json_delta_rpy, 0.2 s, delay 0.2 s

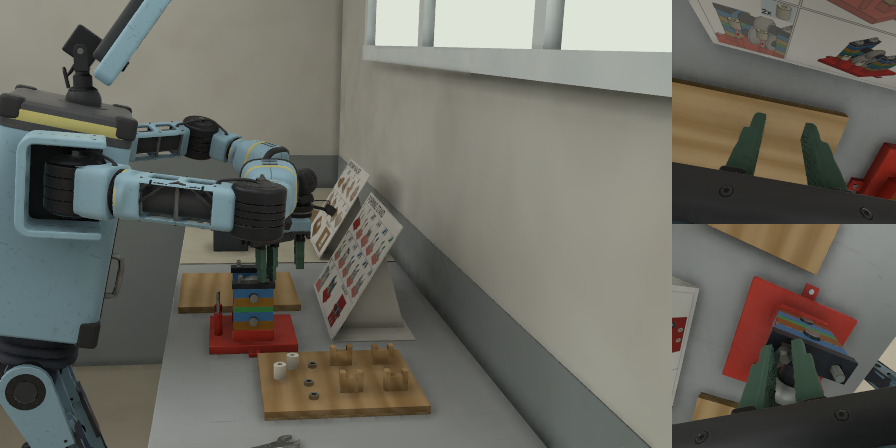R 399 -93 163, 0 -1 -100, -88 -47 0, 16. L 547 226 100, 1 0 -100, -14 -99 0, 35. Base. Camera 70 -1742 648, 27 94 -22, 96 -27 3

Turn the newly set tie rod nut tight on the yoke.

{"right": {"rotation": {"roll": 0.0, "pitch": -0.2, "yaw": -0.2}, "grip": 0.26}}
